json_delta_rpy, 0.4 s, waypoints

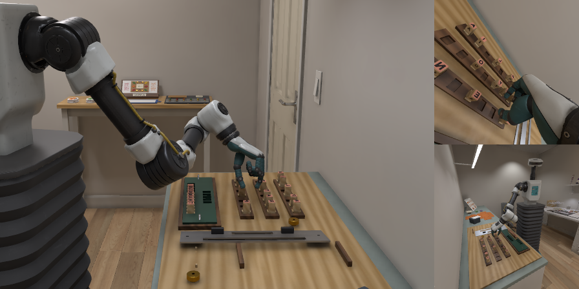R 360 -531 83, -30 -6 -95, 23 -97 -1, 15, tips 15 26 125, 15 68 126, 6 43 74, -10 41 66, -22 40 59. Base. Camera -928 -672 546, 95 18 -26, 18 -98 1

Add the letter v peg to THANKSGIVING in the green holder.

{"arm": {"position": {"x": -7.7, "y": -58.6, "z": -2.3}, "rotation": {"roll": -1.7, "pitch": 5.4, "yaw": 0.2}, "thumb": {"thumb_x": -0.1, "thumb_y": 0.1, "thumb_z": 0.0}, "index": {"index_x": -0.5, "index_y": 0.5, "index_z": 0.0}, "middle": {"middle_x": 0.0, "middle_y": 0.3, "middle_z": 0.0}, "ring": {"ring_x": 0.0, "ring_y": -0.4, "ring_z": 0.1}, "little": {"little_x": 1.0, "little_y": -1.0, "little_z": 1.0}}, "base": {"forward": 0.0, "left": 0.1, "turn_left": 0.0}}
